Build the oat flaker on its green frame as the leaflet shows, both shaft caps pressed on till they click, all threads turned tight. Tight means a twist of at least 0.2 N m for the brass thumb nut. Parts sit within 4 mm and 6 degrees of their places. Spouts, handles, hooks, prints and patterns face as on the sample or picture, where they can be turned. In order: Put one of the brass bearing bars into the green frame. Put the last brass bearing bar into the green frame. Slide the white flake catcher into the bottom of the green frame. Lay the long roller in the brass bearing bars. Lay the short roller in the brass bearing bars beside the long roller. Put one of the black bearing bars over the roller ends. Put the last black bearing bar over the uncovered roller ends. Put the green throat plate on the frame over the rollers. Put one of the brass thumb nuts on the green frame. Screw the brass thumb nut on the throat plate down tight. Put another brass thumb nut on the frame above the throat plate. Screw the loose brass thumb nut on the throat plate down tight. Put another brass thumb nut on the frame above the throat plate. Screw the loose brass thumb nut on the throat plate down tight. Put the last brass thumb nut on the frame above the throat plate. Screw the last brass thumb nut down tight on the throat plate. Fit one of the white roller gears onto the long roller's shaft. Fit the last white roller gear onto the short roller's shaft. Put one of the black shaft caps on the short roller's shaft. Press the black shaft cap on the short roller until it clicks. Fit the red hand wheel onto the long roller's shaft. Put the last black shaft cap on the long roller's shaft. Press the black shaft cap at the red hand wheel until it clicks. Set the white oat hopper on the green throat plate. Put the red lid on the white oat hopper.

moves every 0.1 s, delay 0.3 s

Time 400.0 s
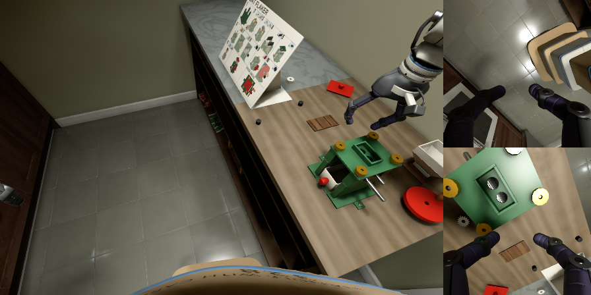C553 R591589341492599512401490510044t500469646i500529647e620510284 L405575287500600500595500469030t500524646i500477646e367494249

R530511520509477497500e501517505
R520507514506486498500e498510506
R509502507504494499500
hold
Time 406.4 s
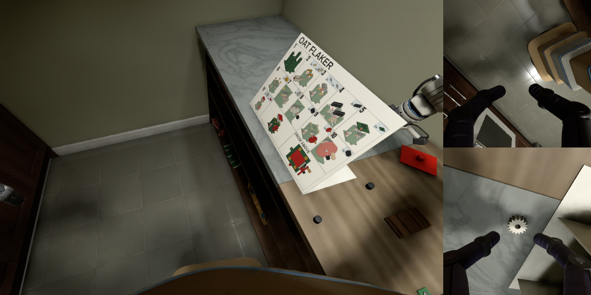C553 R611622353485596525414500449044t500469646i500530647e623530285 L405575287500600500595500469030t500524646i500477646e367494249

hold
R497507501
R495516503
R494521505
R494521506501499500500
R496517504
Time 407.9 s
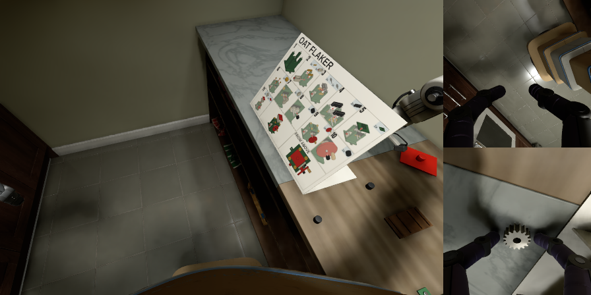C553 R609634356485596525414500448044t500469646i500530647e618537291 L405575287500600500595500469030t500524646i500477646e367494249

Rt500504500i500495500
Rt500504500i500495500
Rt500504500i500495500
Rt500500501i500498499
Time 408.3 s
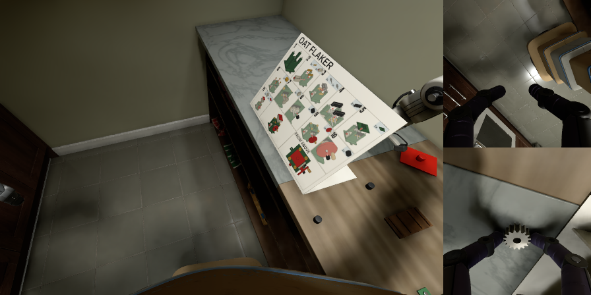C553 R609634356485596525414500448031t500475646i500523647e618537291 L405575287500600500595500469030t500524646i500477646e367494249

Rt500505499i500490497
Rt500511496i500482493
Rt500515494i500478491
hold
R499494498t500515495i500478492
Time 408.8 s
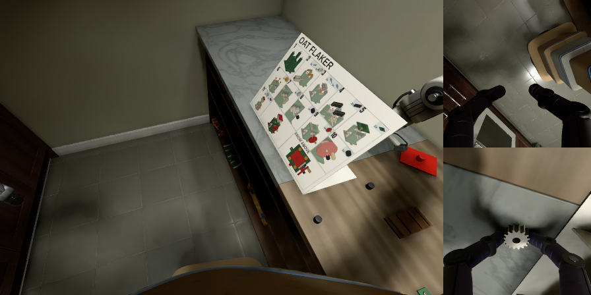C553 R609634356485596525414500448028t500476646i500521646e618537291 L405575287500600500595500469030t500524646i500477646e367494249

R499485498500499500500
R499474497502494501500
R498464493503486503500
R498459489505479504500
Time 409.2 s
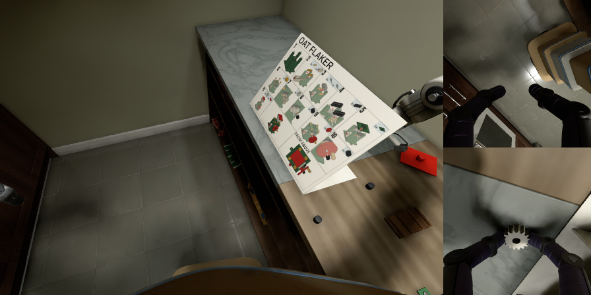C553 R608634356485596525414500448025t500478645i500520646e619537290 L405575287500600500595500469030t500524646i500477646e367494249

R497457487507474504500
R496459486508474504500
R496460486508476504500
R497467488506482504500
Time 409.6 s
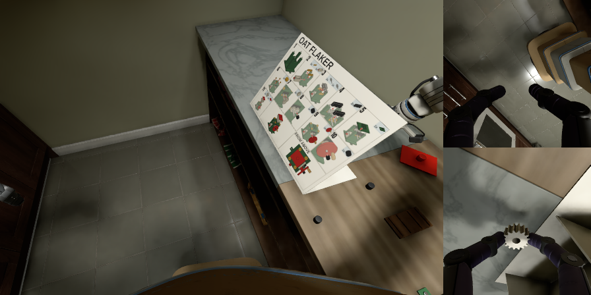C553 R608621354477594526425500434025t500478646i500520646e624531284 L405575287500600500595500469030t500524646i500477646e367494249

R497474491504488503500
R498484494502494501500
R498492497
R499497498500499500500
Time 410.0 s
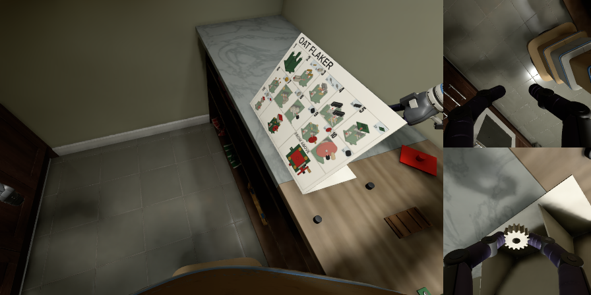C553 R606605349464589527450506413025t500478646i500520646e628526276 L405575287500600500595500469030t500524646i500477646e367494249

hold
hold
B500500496
R499498499 B498502485
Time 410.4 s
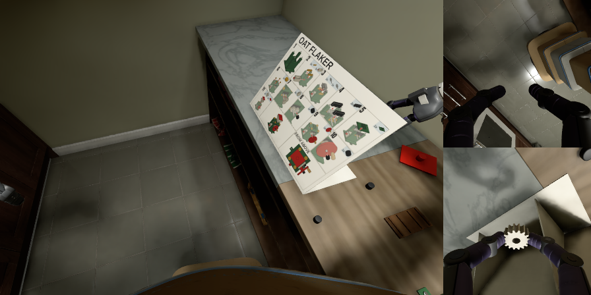C553 R606601348461588527455507411025t500478646i500520646e629525275 L405575287500600500595500469030t500524646i500477646e367494249

B495504469
B492506454
B491507442
B490508432
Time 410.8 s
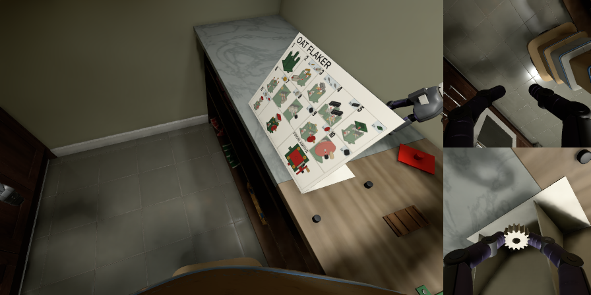C553 R606601348461588526456507411025t500478646i500520646e629525272 L405575287500600500595500469030t500524646i500477646e367494250

B489509427
B489509428
B490508433
B491507442
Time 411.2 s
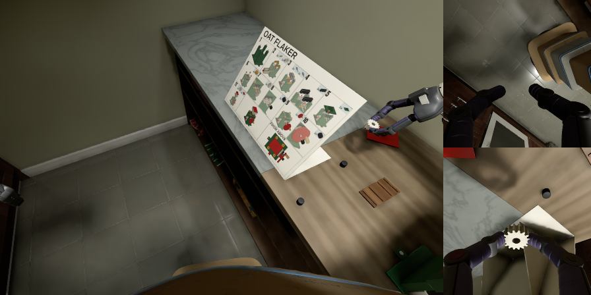C553 R606601348461588527455507411025t500478646i500520646e629525275 L405574287500600500595500469030t500524646i500477646e367494249

B493506453
B495504469
B497502484
B499499489
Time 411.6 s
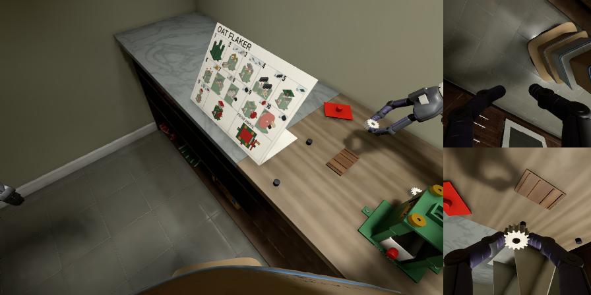C553 R606601348461588527455507411025t500478646i500519646e629525275 L405574287500600500595500469030t500524646i500477646e367494250

B500497480
B500495464
B500493449
B499492438
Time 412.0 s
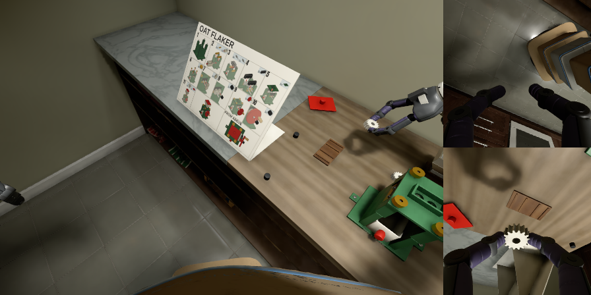C553 R606601348461588526455507411025t500478646i500519646e630525274 L405575287500600500595500469030t500524646i500477646e368494251

B499491430
B499490428
B499491431
B498492436
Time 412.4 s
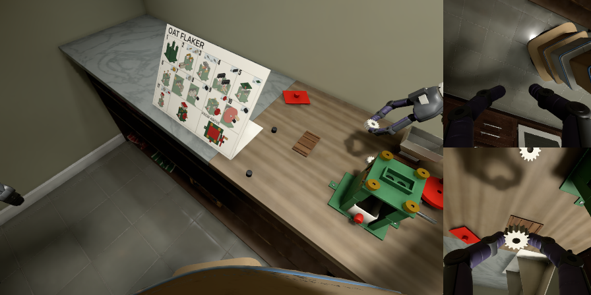C553 R606601348461588526455507411025t500478646i500519646e629525275 L405575287500600500595500469030t500524646i500477646e367494249

B499493446
B500494460
B500496475
hold
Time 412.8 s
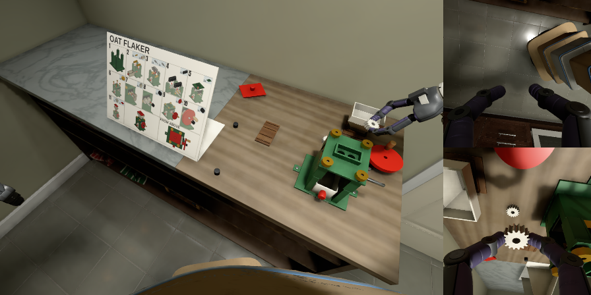C553 R606601348461588526455507411025t500478646i500519646e629525275 L405574287500600500595500469030t500524646i500477646e367494249

hold
hold
hold
hold
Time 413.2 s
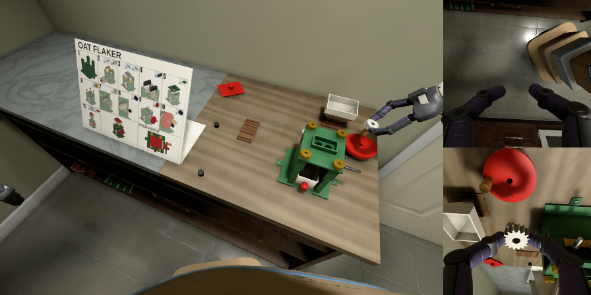C553 R605601348461588526455507411025t500478646i500519646e628525275 L405574287500600500595500469030t500524646i500477646e366495249

R500500495498505503500
R499500491495511507500
R498501488491518511500
R498502486488523514500
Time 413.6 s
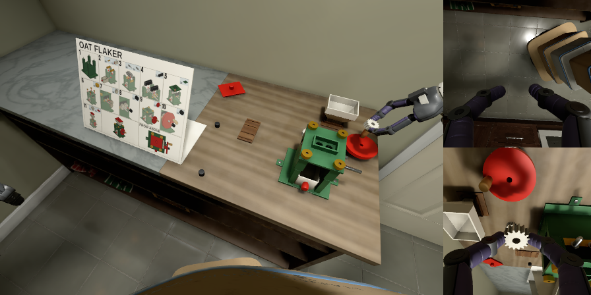C553 R606601348461588526455507411025t500478646i500519646e629526274 L405574287500600500595500469030t500524646i500477646e367494249

R499503486486526516500
R499503486484528517500
R499502487482528518500
R498502487481527518500
